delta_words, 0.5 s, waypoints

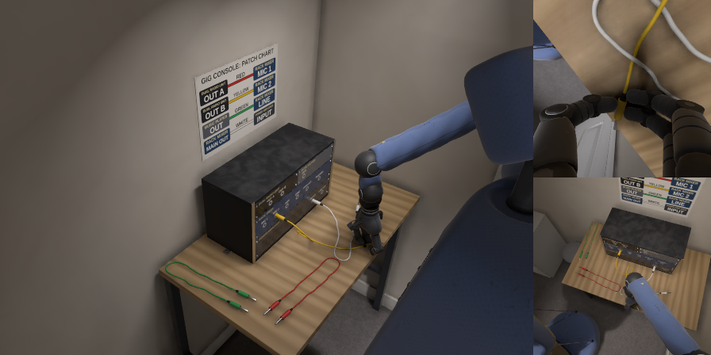R 374 1099 1118, 12 99 5, -36 -1 93, 10, tips 0 -18 158, 15 15 158, -15 13 160. Base. Camera 1861, 0 58 82, 100 -1 0

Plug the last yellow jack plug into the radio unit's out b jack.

R right 1 down 2 tipaway 0 close 10t500516491i500488495m500486493 B500500500
